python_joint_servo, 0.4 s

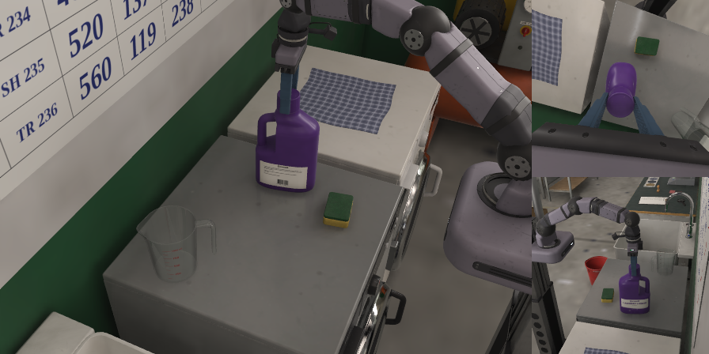R joints 15 49 51 1 79 156, 596 -143 264, 3 0 -100, -16 99 0, 57. Torso joints 921. Camera 162 958 1053, 31 -69 -66, -91 -41 1
arm.servo_j([0.265, 0.863, 0.881, 0.009, 1.375, 2.717])
arm.gripper.move(0.057)
torso.move(0.921)

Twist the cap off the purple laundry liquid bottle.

arm.servo_j([0.262, 0.917, 0.868, 0.006, 1.364, 2.635])
arm.gripper.move(0.047)
torso.move(0.920)
